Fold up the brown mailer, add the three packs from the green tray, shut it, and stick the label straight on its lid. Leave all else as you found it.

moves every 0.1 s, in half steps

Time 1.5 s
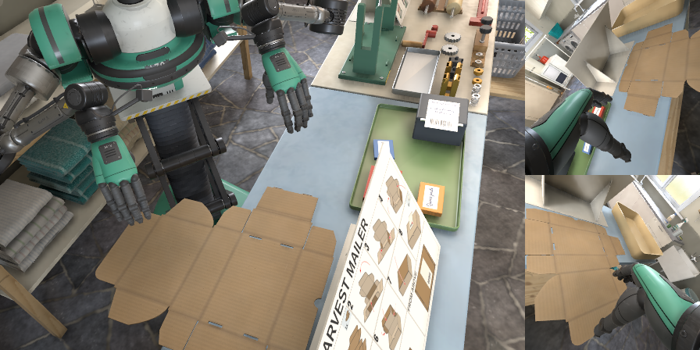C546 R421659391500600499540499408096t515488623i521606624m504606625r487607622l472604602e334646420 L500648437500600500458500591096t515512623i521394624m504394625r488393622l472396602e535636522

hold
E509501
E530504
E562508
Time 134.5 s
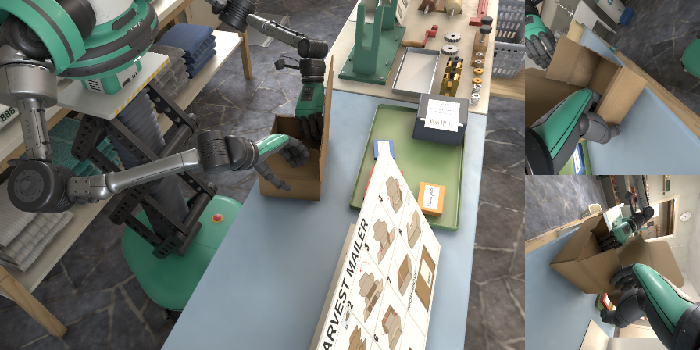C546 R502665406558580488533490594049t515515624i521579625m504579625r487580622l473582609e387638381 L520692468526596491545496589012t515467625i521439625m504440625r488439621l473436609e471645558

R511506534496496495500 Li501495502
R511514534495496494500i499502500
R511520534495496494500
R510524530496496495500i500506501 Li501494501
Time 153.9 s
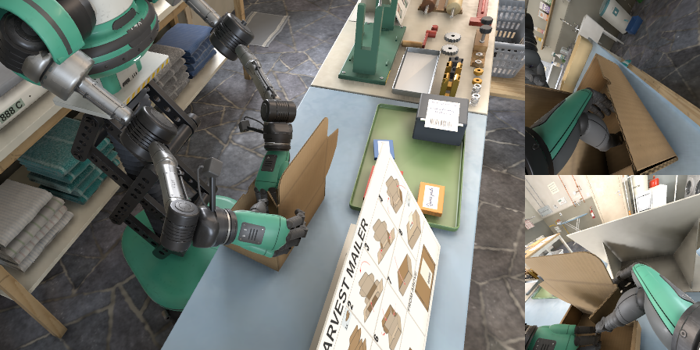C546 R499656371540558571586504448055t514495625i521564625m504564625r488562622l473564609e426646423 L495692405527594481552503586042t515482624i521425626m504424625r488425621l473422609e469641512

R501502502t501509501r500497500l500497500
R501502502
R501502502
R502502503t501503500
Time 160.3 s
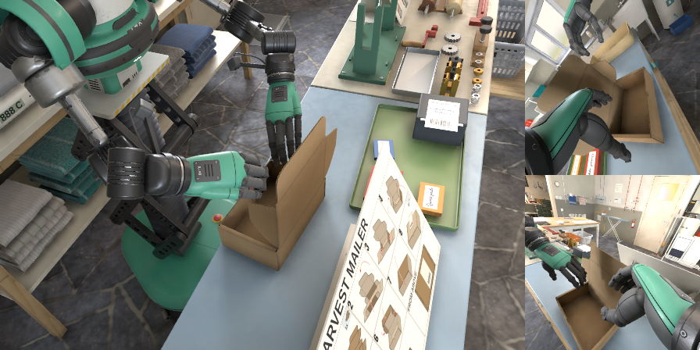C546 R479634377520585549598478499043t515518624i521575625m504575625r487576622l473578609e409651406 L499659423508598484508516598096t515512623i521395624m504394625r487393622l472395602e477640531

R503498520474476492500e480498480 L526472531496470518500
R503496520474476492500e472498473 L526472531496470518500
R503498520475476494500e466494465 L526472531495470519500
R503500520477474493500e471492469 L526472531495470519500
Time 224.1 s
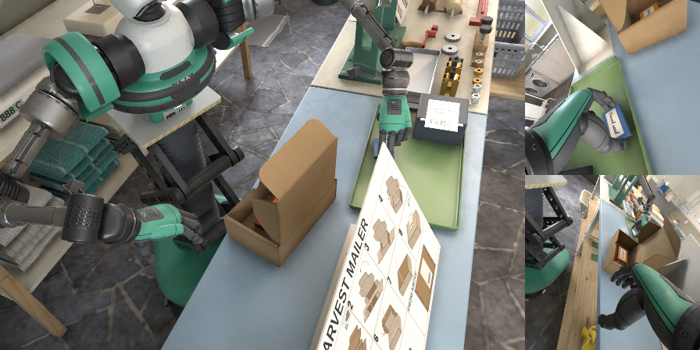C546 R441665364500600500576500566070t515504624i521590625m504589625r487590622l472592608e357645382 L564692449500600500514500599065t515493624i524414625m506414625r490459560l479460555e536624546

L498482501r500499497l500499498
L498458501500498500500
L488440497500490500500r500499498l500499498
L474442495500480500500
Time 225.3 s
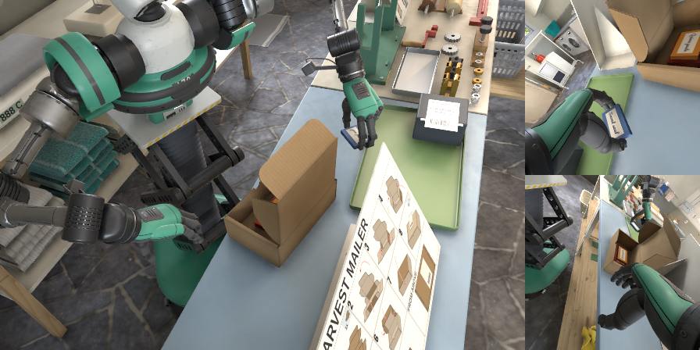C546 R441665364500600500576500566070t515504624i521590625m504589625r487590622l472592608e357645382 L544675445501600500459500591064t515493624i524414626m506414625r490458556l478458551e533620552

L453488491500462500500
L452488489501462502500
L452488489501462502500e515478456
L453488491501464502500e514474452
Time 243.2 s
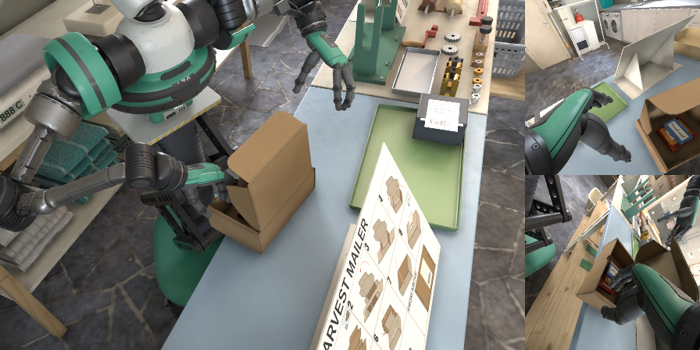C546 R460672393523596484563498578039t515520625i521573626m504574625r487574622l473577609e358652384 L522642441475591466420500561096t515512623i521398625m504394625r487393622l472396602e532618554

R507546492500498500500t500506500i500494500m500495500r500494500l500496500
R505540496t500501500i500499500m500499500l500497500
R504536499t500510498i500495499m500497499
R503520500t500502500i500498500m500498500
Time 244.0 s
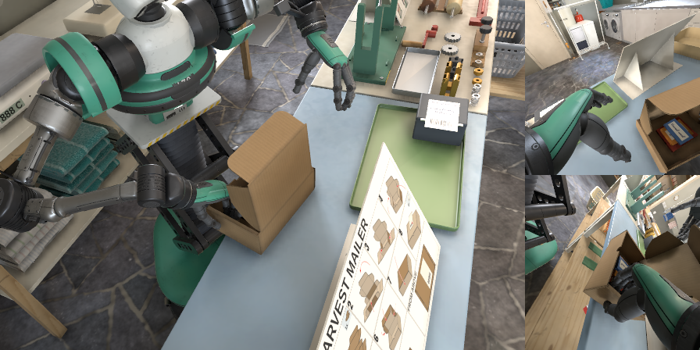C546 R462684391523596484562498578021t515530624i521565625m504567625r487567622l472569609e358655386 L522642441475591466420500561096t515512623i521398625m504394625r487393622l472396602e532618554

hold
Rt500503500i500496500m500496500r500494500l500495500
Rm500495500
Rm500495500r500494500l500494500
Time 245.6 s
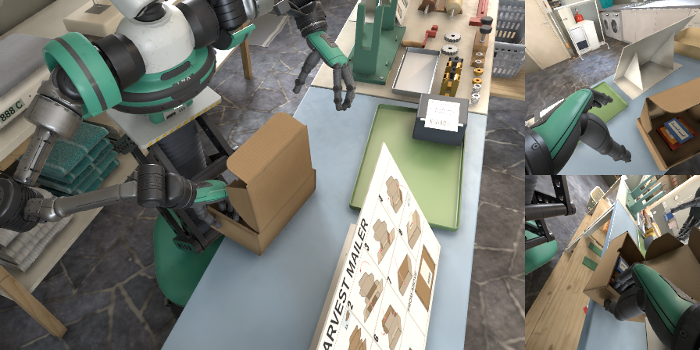C546 R462684391522596484562498578006t515533624i521553625m504554625r487555621l473555609e358655386 L522642441475591466420500561096t515512623i521397625m504394625r487393622l472396602e532618554

Rt502521493
Rt502519493i499490496
Rm501494497l500499500
R500500500
Rm501493497
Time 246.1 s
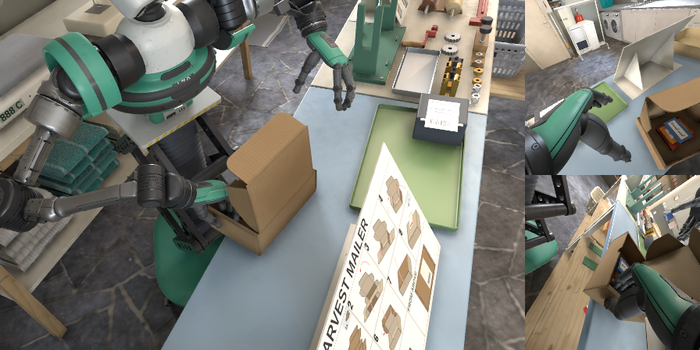C546 R462684391523596484562498579005t515534623i520554625m504554625r488555621l473555609e358655386 L522642441475591466420500561096t515512623i521397625m504394625r487393622l472396602e532618554

hold
hold
hold
R499500498
hold
Rt502518494l501498499
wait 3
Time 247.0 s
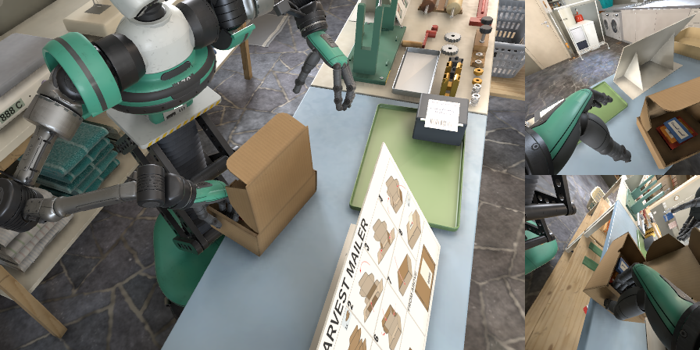C546 R462684391522596484562499579005t516534624i521554625m504554625r488555621l473554609e358655386 L522642441475591466420500561096t515512623i521396625m504394625r487393622l472396602e532618554

hold
hold
hold
hold
hold
hold
Ri500490496m500493496r499500500l501499500
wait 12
R503500498500500500500 L502504496498500501500
R522500486500498500500 L519524473491500502500
R541498471500496500500i499491496m501492496r501498500l499499500 L540546447482500503500
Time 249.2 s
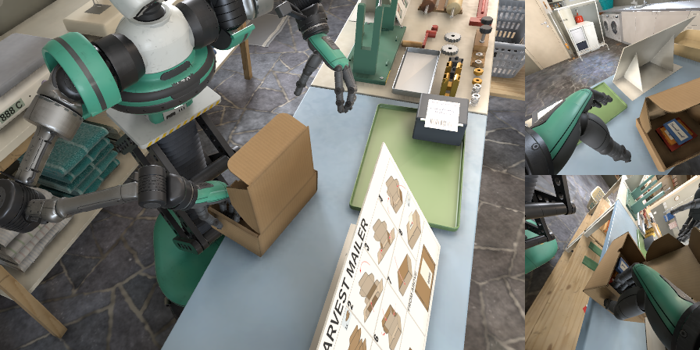C546 R463684390523596484562499579005t516534624i521554625m504554625r487555621l473554609e361656385 L522643440474590465421501561096t515512623i521396625m504394625r487393622l472396602e533619554

R552500466500496500500 L553560435479498506500
R549502468500496500500 L554562432476498505500e512514476
R528500481l500498499 L550560434475500504500
R508500494 L545554441480500503500
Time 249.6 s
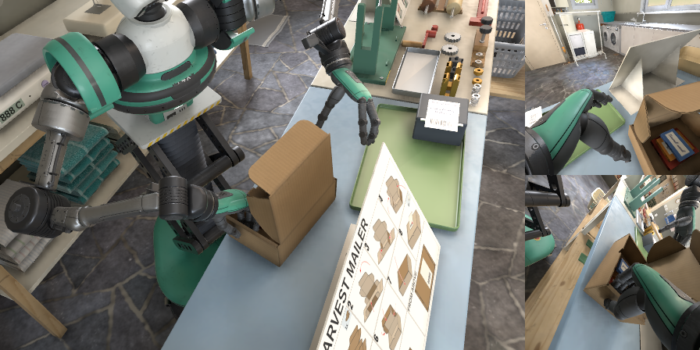C546 R473684383523596485559499581005t516535624i520554625m505554625r488554621l472553609e372659383 L535657423471582450420509560096t515512623i521396625m504394625r487393622l472396602e535623548

L528534464487498502500
L508512487
R500500500
Rt500518493r500498499l502499500
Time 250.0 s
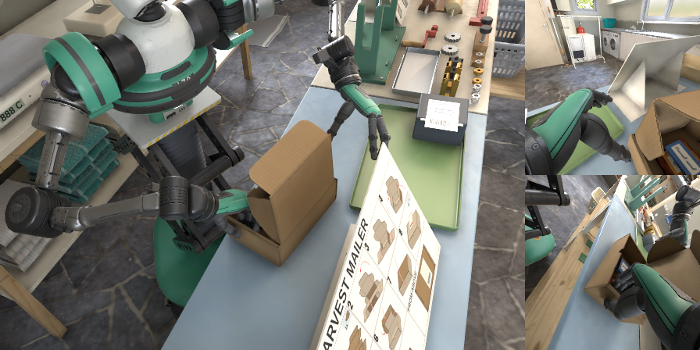C546 R473684383523596485559499581005t516534624i520554625m505554625r488554621l472553609e372659383 L538661419471578445420511559096t515512623i521396625m504394625r487393622l472396602e536625545

hold
hold
L502500499
hold
L500500497
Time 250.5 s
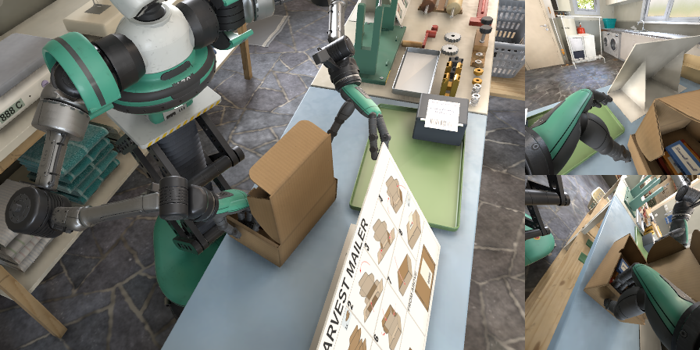C546 R473684383523596485559499581005t516535624i520554625m505554625r488554621l473553609e372659383 L538661418471578445420511559096t515512623i521396625m504394625r487393622l472396602e536625545

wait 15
Rt500517494i500491497l500499499
hold
hold
hold
hold
hold
hold
hold
R500502500 L485502484494504505500t500496501i500501500m500502500r500501500
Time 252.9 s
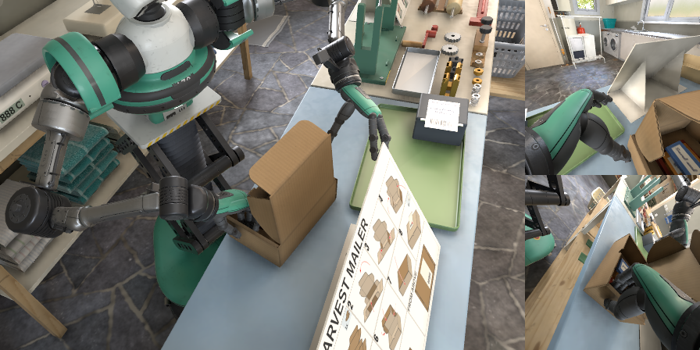C546 R473684383523596485559499581005t516534624i521554625m505554625r488554621l473553608e372659383 L538661418471578445420511559096t515512623i521396625m504394625r487393622l472396602e537625545

R500504500 L473506471487508510500t500487502i500507501m500507500r500507500l500504502
L471504475487508510500t500482501i500511500m500513500r500512500l500508504
L476500488489504508500t500485501i500507499m500513500r500511500
L481496494487502510500t500488500i500504498m500512500r500511500l500505502
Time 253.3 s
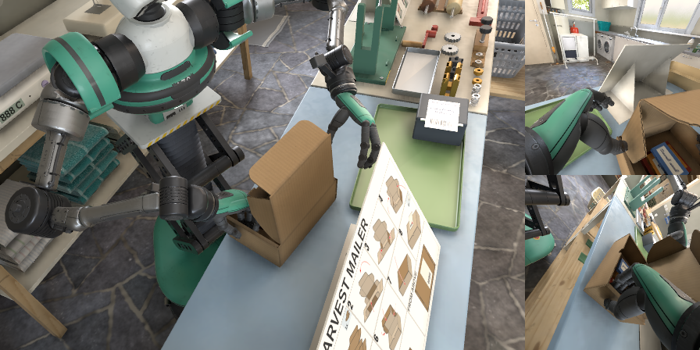C546 R473684383523596485559499581005t516534624i521554625m505553625r488554621l473553608e372659383 L533662413464572441422511562077t515498624i521407627m504404625r487402622l472401605e537627542

L482496493486502511500t500488500i500506499m500512500r500511500l501506503
L484496492487502510500t500486500i500511500m500512500r500511500l501510503
L483496490489502508500t500488500i500512500m500512500r500512500l500514502
L486494491489502508500t501490500i500512500m500512500r500512500l500515501
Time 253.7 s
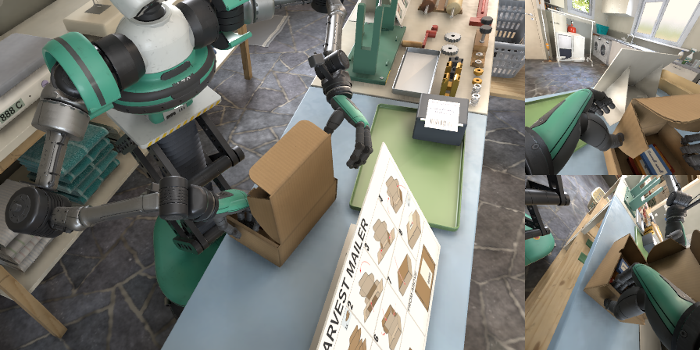C546 R473684383523596485559499581005t516534624i521554625m505553625r488554621l473553608e372659383 L528661411457562434422512562047t514482624i521418625m504420625r487418622l473414609e537629543

Rl502500500 L487494490489502508500t501492500i500512500m500512500r500512500l500512500
L487494490490500507500t501491500i500512500m500512500r500512500l500512500
R500504500 L487492490490500507500t501491500i500512500m500512500r500513500l500512500
Rl498502501 L488492491492502509500t501490500i500512500m500511500r500513500l500512500
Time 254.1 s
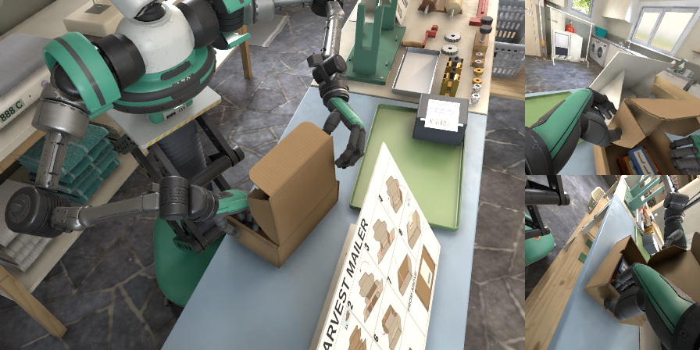C546 R473684383523596485559499581005t516534624i521554625m505553625r488553621l475553608e372659383 L525659409454555430422512561022t514472625i521433626m504436625r487433622l472430609e537631542

L490494493492502509500t501496500m500505500r500506500l500510500e500502497
R500504500 L488496494t501501500i500506500m500499500r500505500l500505500
Rl500499500 L491498494t502492498i500503499m500503499r500505500l500505500
L492500496t503477492i500509496m501507497
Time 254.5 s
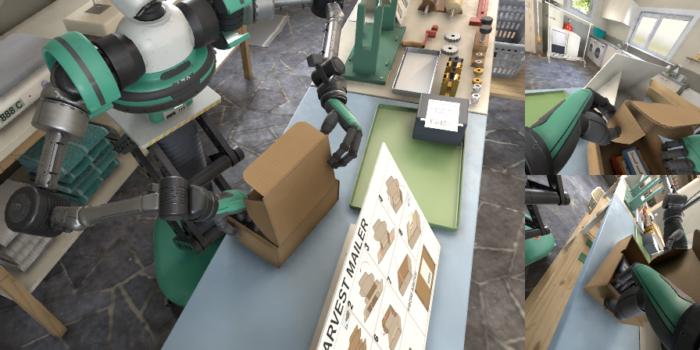C546 R473684383523596485559499581005t516534624i521554625m505553624r488553621l472555609e372659383 L524658408451550429422512562016t514470625i521440626m504438626r487441622l472439609e537631541

L492500496t505466485i499515493m501511495
L491502494t505468485i499517493m501511495r501508497
L490502493498500501500t504476488i499517493m500512495r501509496l500502500
L487500492r501508497
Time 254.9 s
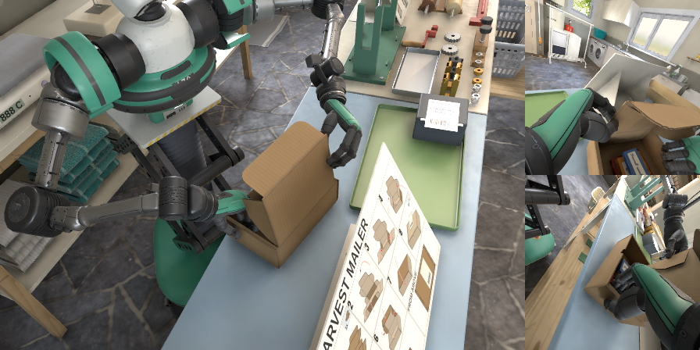C546 R473684383523596484559499581005t516534624i521554625m505553624r488553621l473553609e372659383 L523658407452550428422512561000t515457621i521444624m504442624r487444621l472442609e537632541

L485502494t503479490i499515494r501507497
L485504494t502482492i499512495m501508497r501506498
L486504491t502486494i499510496m501507497r501503499
L484506489t501489496i499508497m501506498
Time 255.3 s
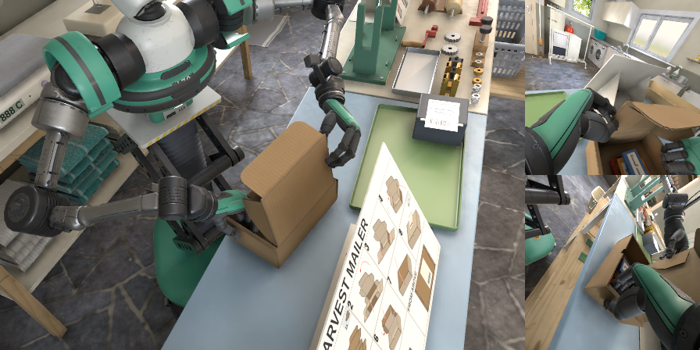C546 R473684383523596484559499581005t516533624i521553625m505552624r488552620l473553609e371659383 L523657407452550428421513560000t515458622i521445624m504443624r487445621l472444609e537633540

L483506490t500492497i499506498m500505498r501502499
L483506490t500494498
Rt499519494i500494498m500495498 L482506489t500495498i500506498m500505498
L482506489r501503499
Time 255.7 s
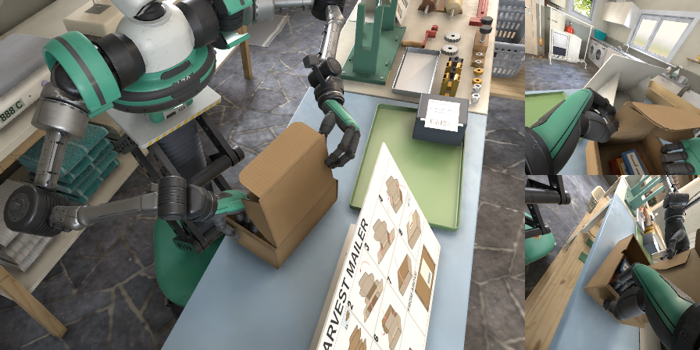C546 R473684383523596484559499580005t516532624i521552625m505551624r488552620l473553609e371659383 L522657406453550427421513560000t515459622i521444624m504443625r487444621l472444609e537633540

L482508489t500494498
Rm500496498 L482508489t500493497
Rt499521493i499495498m500497498 L482508489t502488495i499507497r500500501
L482508489t502487495l500501500
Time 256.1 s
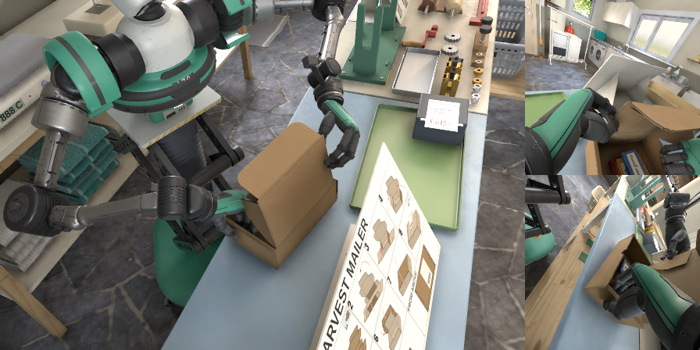C546 R472684383523596484559500580005t516531624i521552625m504551624r488552620l473554609e371659383 L522657406453550427421513560000t515458622i521444624m504443624r488444620l472444609e538633539

L482508489t502486494i499508497
L482510489t502485494i500509497m500506498r500501500
L482510489
L480510490
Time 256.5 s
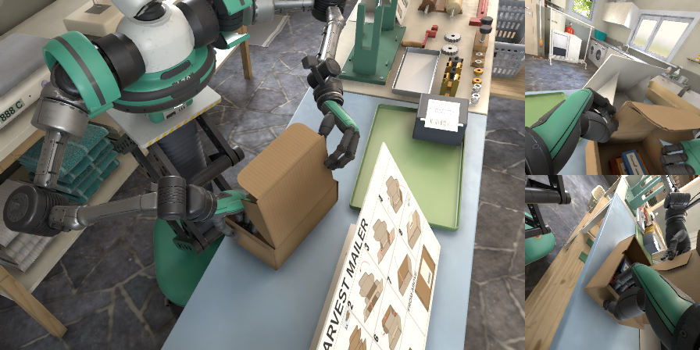C546 R472684383523596484559500580005t516531624i521552625m504551624r488552620l473554609e371659383 L522657405453550427421513560000t515457622i521444625m504442625r487443621l472445609e538633539

Lt502488495i499509497
Lt502489496i499508497m501506498r500501500
Lt502490496
Lt501493498i499506498m500504499
Rm500498499 Lt500497499i500502499m500502499r500501500
L481510492t500501500i500499500m499500500r500499500l500499500
Lm500499500r500499500l500498500
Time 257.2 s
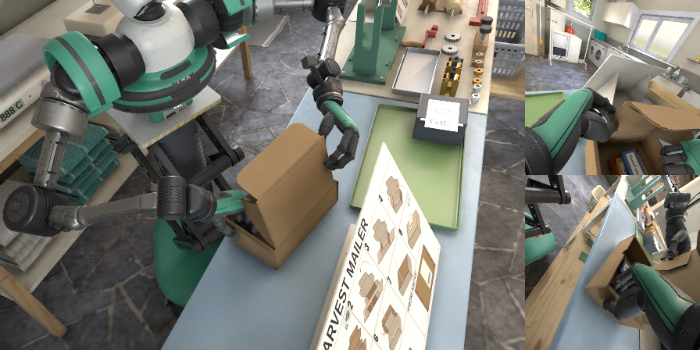C546 R472684383523596483560500580005t516531624i521552625m504551624r488552620l473554609e371659383 L522657405453550427421513560001t514458622i521442625m504440625r487442621l472445609e538633538

Lt500502500i500499500m500499500r500498500l500497500
Lt501502500i500499500m500499500r500498500l500497500
Lt501507500i500495499m500496499r500495501l500493500
Lt501516502i500488500m500490499r500489501l500485500
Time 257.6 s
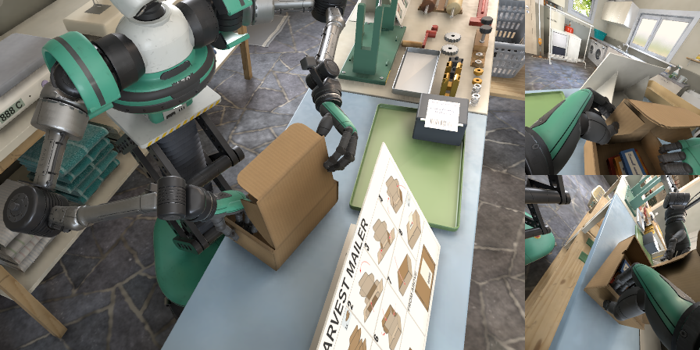C546 R472684383523596484560500580005t516532624i521552625m504551624r488552620l473554609e371659383 L521657405452550428421513560010t514462622i521438625m503437626r487437620l472441609e538634538

Lt502525502i500481500m501485499r500483501l501485501
Ri500492496m500495497 Lt502531500i500480500m501482499r501484500l500480500
Lt502528498i500488500m500487500r501487500l501485500
Lt501520497m500494500r501494500l500490499
